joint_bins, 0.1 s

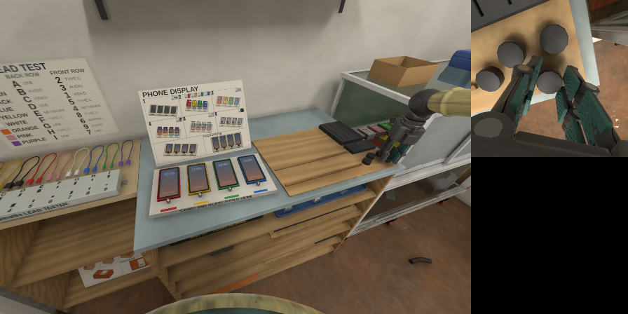R joints 143 55 14 87 -59 -66 23, 732 -625 892, 1 0 -100, -28 -96 0, 30. Torso joints 533. Base. Camera 136 -2 1390, 76 1 -65, 1 -100 0

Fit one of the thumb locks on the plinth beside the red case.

134 127 129 136 127 125 130 58 128 128 128 128
